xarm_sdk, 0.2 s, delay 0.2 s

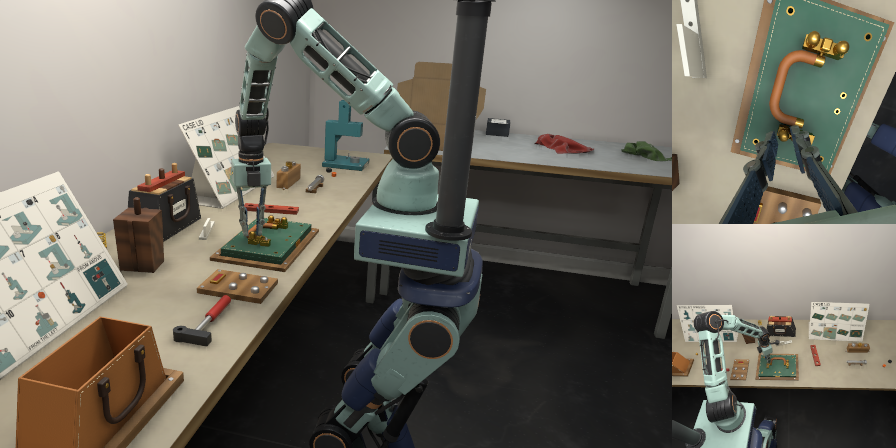R 457 -110 78, 0 0 -100, -83 -56 0, 24. Base. Camera -178 1207 638, 27 -90 -35, -95 -30 4
arm.set_servo_cartesian([456.5, -110.5, 77.8, 179.8, 0.0, -55.9])
arm.set_gripper_position(146)
base.move(0.0, 0.0, 0.0)

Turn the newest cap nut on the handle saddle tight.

arm.set_servo_cartesian([456.3, -110.8, 77.8, 180.1, 0.2, -1.3])
